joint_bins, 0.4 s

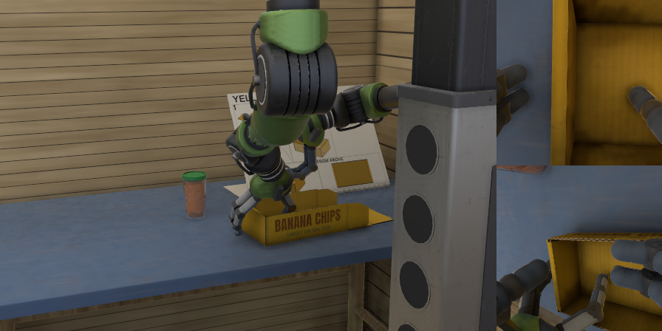R joints -12 5 71 78 -69 69, 502 41 904, 19 54 -82, 6 -84 -54, 46, tips 0 -32 129, 12 32 131, -12 31 130. L joints -10 -14 85 43 -49 68, 428 118 811, 42 6 -91, 1 -100 -7, 86, tips 0 52 145, 12 -51 147, -12 -51 146. Torso joints 798. Base. Camera -760 615 1263, 90 -36 -24, -37 -93 -1

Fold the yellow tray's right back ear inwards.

156 116 142 116 131 109 93 128 128 128 128 127 128 128 128 128 124 138 123 120 115 145 172 128 128 128 128 128 128 128 128 128 128 128 128 128
